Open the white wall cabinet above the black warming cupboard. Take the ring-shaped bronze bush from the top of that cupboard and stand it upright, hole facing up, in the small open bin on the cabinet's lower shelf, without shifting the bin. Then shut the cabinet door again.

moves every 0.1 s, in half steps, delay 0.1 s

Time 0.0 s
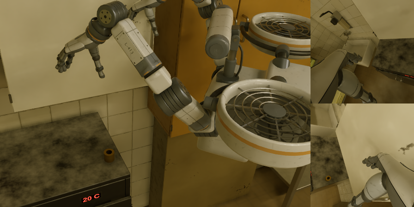C535 R492634553500600499406501535096t515488623i521606624m504606625r487607622l472604602e559620584 L453634474500600500594500466096t515512623i521394624m504394625r487393622l472396602e517631440

hold
R500504500 L500504500
R500512500e500512500 L500512500e500512500
R500522500e500524498 L500522500e500524502
R500532500e500534498 L500532500e500534502
R500542500e500540502 L500542500e500540498
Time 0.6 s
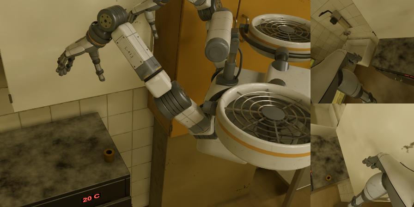C535 R492638552500600499406501535096t515488623i521606624m504606625r487607622l472604602e559624584 L453639474500600500594500466096t515512623i521394624m504394625r487393622l472396602e517636440

R500552500e501544506 L500552500e501548492
R500548500e501544506 L500550500e501546494
R500546500e500544502 L500546500e501544496
R500544500e500542500 L500542500e500542498
R500540500e500542498 L500540500e500540500
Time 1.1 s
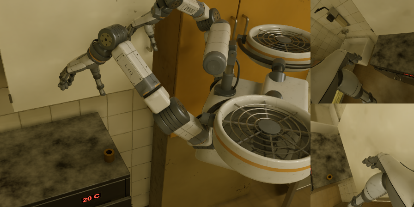C535 R492650552500600499406501535096t515488623i521606624m504606625r487607622l472604602e559634585 L453651474500600500594500466096t515512623i521394624m504394625r487393622l472396602e518645439

R500538500e500540498 L500540500e500540502
R500542500e500542500 L500540500e500542500
R500540500e500542500 L500540500e498542502
R500540500e500542498 L500540500e500540502
R500540500e500542498 L500540500e500540502
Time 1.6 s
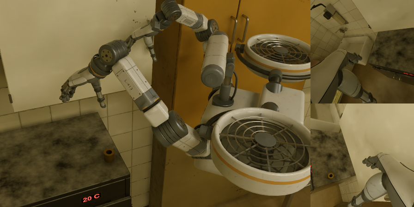C535 R492661553500600499406501535096t515488623i521606624m504606625r487607622l472604602e559645585 L453662474501600500594500466096t515512623i521394624m504394625r487393622l472396602e517657439

R500544500e500542500 L500544500e500544498
R500542500e500540500 L500542500e500542498
R500540500e500540500 L500540500e500540500
R500538500e500540498 L500538500e500538502
R500540500e500542500 L500540500e500540500
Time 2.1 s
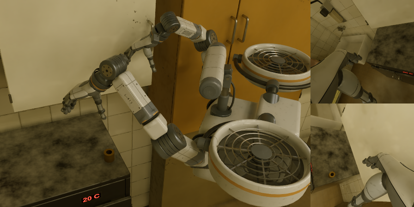C535 R492674553500600499406501535096t515488623i521606624m504606625r487607622l472604602e559659585 L453674474501600500594499466096t515512623i521394624m504394625r487393622l472396602e518670439

R500540500e500542500 L500540500e500542500
R500536500e500540498 L500536500e499538504
R500528500e499538492 L500528500e499534510
R500516500e499524492 L500516500e499522508
hold
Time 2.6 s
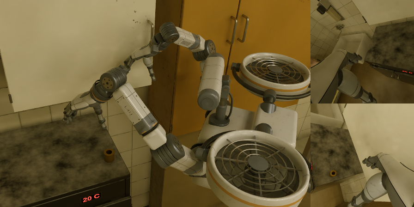C535 R492682553500600499406501535096t515488623i521606624m504606625r487607622l472604602e559669584 L453682474500600500594500466096t515512623i521394624m504394625r487393622l472396602e517680441

R500502500 L500502500
hold
hold
hold
R494510499502498500500t500508501i500493501m500492500r500492500l500494503 L495522491510502501500t500492501i500507501m500508500r500508500l500506503
R486518498t500512501i500488501m500488500r500488500l500491505 L488542483523504503500t500489501i500512501m500512500r500512500l500509505
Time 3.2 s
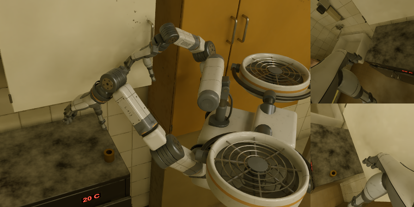C535 R492683553500600500406500535096t515490624i521604625m504604625r487605622l472603603e559669584 L453684474500600503594501466096t515510624i521396625m504396625r487395622l472397603e517681438

R479524497504498501500t500507501i500493501m500489500r500489500 L487552479531504504500t500487501i500514501m500512500r500512500
R477528497504496501500t500505500i500496500m500495500r500495500l500499501 L492556483533504506500t500488500i500511500m500512500r500512500l501506503
R475530497504496501500t500505500i500498500m500499500l501498501 L498558488535502506500t500488500i500511500m500512500r500512500l501509503
R473534497504496501500t500515501i500492501m500498500 L501560490535500508500t500488500i500511500m500512500r500512500l501510502
R471538496504494501500t500505500i500498500 L501558490535498508500t500488500i500511500m500512500r500512500l500512501
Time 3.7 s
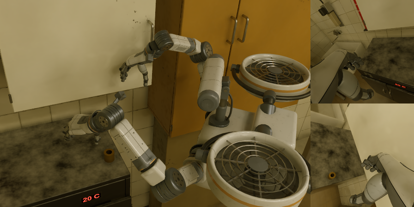C535 R486690552499600504405498531074t515504625i521592626m504594625r488594622l472595607e555671585 L451699471495594533592517466058t515490624i521417626m504416625r488416622l473414610e520702420

R469542498504494503500t500496500i500501500m500499500 L503560494536496510500t500496500i500502500m500501500r500506500
R469544498504496503500i500503499 L506556499534492510500t501482497i500508499m500504499r500505500l499506498
R469546498506496501500e486508502 L508550503532492510500t500498500i500504500m500504500r500503500l499501499
R467550496506494501500e484510500 L509546507534492512500t500499500m500505500l500502500
R467552496504494503500 L509540511534492512500t500495500i500504500m500502500
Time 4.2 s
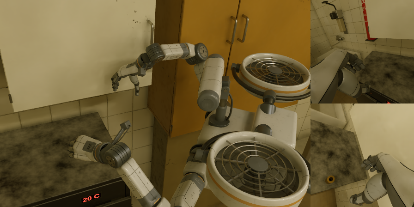C535 R477703551497600509404495526078t515500625i521593625m504593625r488594622l473595607e550674586 L452713472483578560591536480039t515479624i521426626m504425625r488425622l472422609e525730412

R469552496502496504500 L510536517534492510500t500502500i500499500m500501500
R471556498502496502500 L511532523534492510500i500499500
R471558496504496501500 L511528527533494508500
R471562496504496503500 L510524531533494508500
R473564497502496504500e482514502 L508516533535496508500
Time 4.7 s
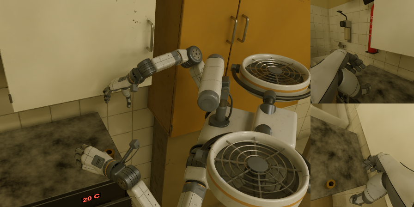C535 R469718550494599512403492522078t515500625i521593625m504593625r488594622l473595607e544678587 L454720479471553580588547500040t515481624i521426626m504425625r488425622l473423609e532752414

R476568499502496502500e482516502 L509510539535500508500e522542513
R478570499502496502500e480520503 L508502543535504506500
R480574499502494502500e478522505 L508498547535506504500
R482576500501494504500e479524507 L508488549534508502500
R484578502501494504500e479526509 L509482553532512500500
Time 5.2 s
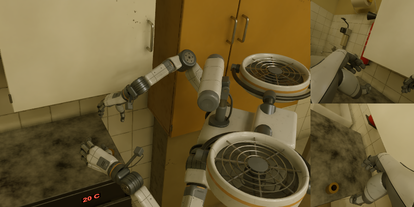C535 R463738550492599514402489517078t515500625i521593625m504593625r488594622l473595607e539684588 L457719492472523593586549513040t515481624i521426626m504425625r488425622l473423609e534761418

R488580504501492504500e481528510 L509474557532516498500
R488580504499492506500e481530510 L512466561530520496500
R484578502495496507500e477534509 L514458565528524494500
R478574501491500507500 L517450570523526491500e434504537
R471566498485506508500e469556512 L521446572519526490500
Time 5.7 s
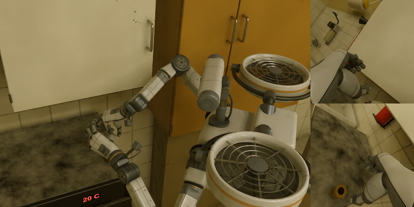C535 R458760550486599510402485514078t515500625i521593625m504593625r488594622l473595607e533693590 L461708510492498600590542508040t515481624i521426626m504425625r488425622l473423609e521762424

R467556496481512508500e469562512 L524444574517526488500
R465546496479516509500 L528444577512528486500
R467538496477516509500 L532446575506526487500
R471534496477516509500 L534446574504524487500
R473532497477518511500 L534444576502524486500
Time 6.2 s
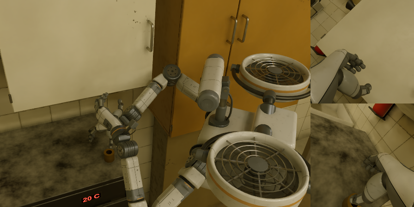C535 R449772549479598493406482530078t515500625i521593625m504593625r488594622l473595607e526706592 L470692530516487598594531489040t515481624i521426626m504425625r488425622l473423609e501759441

R474530499477516511500 L536444576500524486500
R476528499477516509500 L538444574498522486500
R480526499479514509500 L537446572496520488500
R482526498481514510500 L539446572496518488500
R484524500481514508500 L539450570494516487500
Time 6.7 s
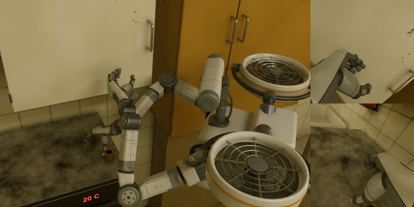C535 R443780548468592478414481547078t515500625i521593625m504593625r488594622l473595607e524717593 L481677551533485593593519469040t515481624i521426626m504425625r488425622l473423609e487747463

R486524498481514508500 L541450569494514487500
R486524498481512508500e498530502 L543452565495512489500
R488524498483510508500e498528500 L540454559495510489500
R488526500483510508500e498534500 L540456557495508489500
R490526497483510508500e498532500 L539458555495508489500
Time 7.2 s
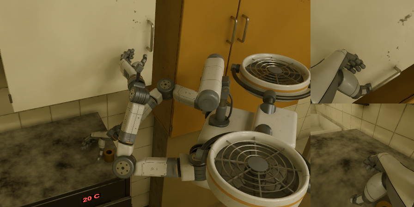C535 R439786547458585467421484559078t515500625i521593625m504593625r488594622l473595607e523726593 L492664568542486590591507458040t515481624i521426626m504425625r488425622l473423609e483731482

R492522499485510508500e499530496 L537466550495506491500e507442537
R494516499489508505500e500526498 L529474539497504492500e507446519
R496508499 L517484520499502494500e503472506
R498504500
hold
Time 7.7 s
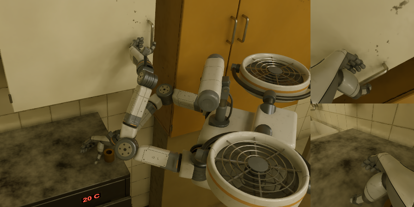C535 R437790546453580463425486565078t515500625i521593625m504593625r488594622l473595607e523731593 L499658577544486588589500455040t515481624i521426626m504425625r488425622l473423609e484721487

hold
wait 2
R499498496 L510496517t500496500i500505500m500505500r500505500l500504500e502486504
R499496494 L520494534e505472507
R499496494500498502500 L523492541t500496500i500506500m500505500r500505500l500504500e507466509
R499500496 L521494540t500497500i500506500m500505500r500505500l500505500e510464513
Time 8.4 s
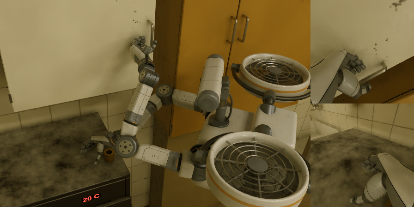C535 R437790546453580463425486564078t515500625i521593625m504593625r488594622l473595607e523731593 L501657581544486588589500455032t515478624i521430626m504430625r488429622l472427609e485716489

R499502496 L519494536t500497500i500506500m500505500r500505500l500505500e510474519
L516494530t500497500i500506500m500505500r500505500l500505500e509486523
L510498519t500497500i500506500m500505500r500505500l500505500e506492515
Lt500497500i500506500m500505500r500505500l500505500
Lt500496500i500506499m500504500r500505500l500505500
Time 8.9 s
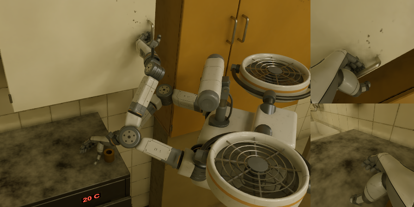C535 R437789545453580462424485564078t515500625i521593625m504593625r488594622l473595607e523731592 L505656589544486589589500455021t515474624i521438626m504438625r488436622l472433609e487712492

Lt500501500i500506499m500505500r500505500l500506500
Li500505500m500505500r500505500l500506500
Li500504500m500505500r500505500l500506500
Li500504500m500505500r500505500l500506500
R500500500498500500500 L500500498m500505500r500505500l500505500
